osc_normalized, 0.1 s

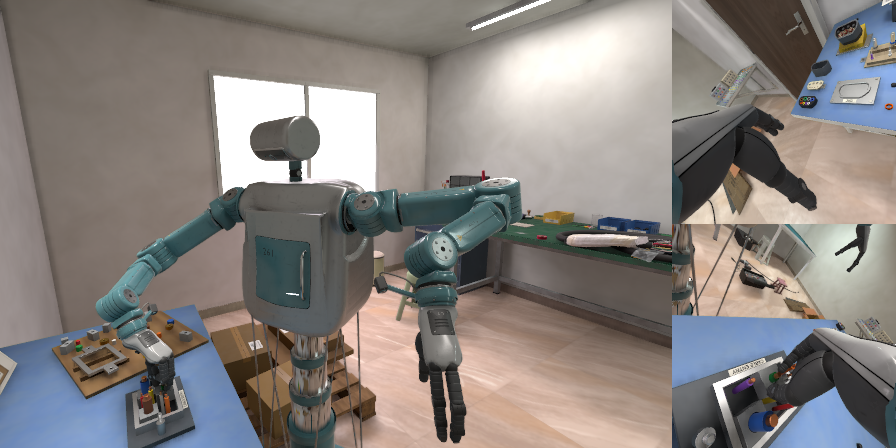R 421 -140 77, 0 1 -100, -6 100 1, 12, tips 15 27 125, 15 65 126, 6 43 74. L 372 500 248, 0 0 -100, -86 -50 0, 96, tips 15 12 123, 21 -106 124, 4 -106 125. Base. Camera 821 598 606, -85 -50 -19, -50 86 -2

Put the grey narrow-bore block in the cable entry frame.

[0.000, 0.002, -0.041, 0.000, 0.000, 0.000, 0.75, 0.001, 0.006, -0.003, 0.000, 0.000, 0.000, 0.000, 0.000, 0.000, 0.000, 0.000, 0.000, 0.000, 0.000, 0.000, -1.00, 0.000, 0.000, 0.000, 0.000, 0.000, 0.000, 0.000, 0.000, 0.000, 0.000, 0.000, 0.000]
